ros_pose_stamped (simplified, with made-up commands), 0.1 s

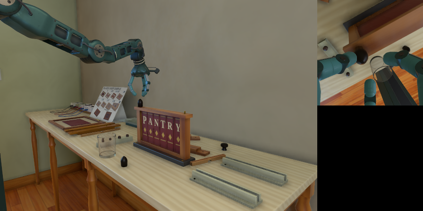R 388 524 286, 4 -21 -98, -19 -96 20, 45, tips 0 -31 153, 26 15 152, -27 16 152. Base. Camera 600 -591 364, -11 99 -13, 99 11 -2
pose: {position: {x: 0.3876, y: 0.5241, z: 0.2855}, orientation: {x: 0.990, y: -0.094, z: 0.030, w: 0.104}}
gripper: {position: 0.0447}
thumb: {thumb_x: 0.0000, thumb_y: -0.0307, thumb_z: 0.1526}
index: {index_x: 0.0262, index_y: 0.0151, index_z: 0.1520}
middle: {middle_x: -0.0268, middle_y: 0.0155, middle_z: 0.1522}
base: {forward: 0.0000, left: 0.0000, turn_left: 0.000}

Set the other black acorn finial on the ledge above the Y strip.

pose: {position: {x: 0.3975, y: 0.5036, z: 0.2987}, orientation: {x: 0.986, y: 0.059, z: 0.120, w: 0.100}}
gripper: {position: 0.0450}
thumb: {thumb_x: 0.0000, thumb_y: -0.0300, thumb_z: 0.1526}
index: {index_x: 0.0267, index_y: 0.0149, index_z: 0.1521}
middle: {middle_x: -0.0264, middle_y: 0.0154, middle_z: 0.1522}
base: {forward: 0.0002, left: 0.0000, turn_left: 0.000}
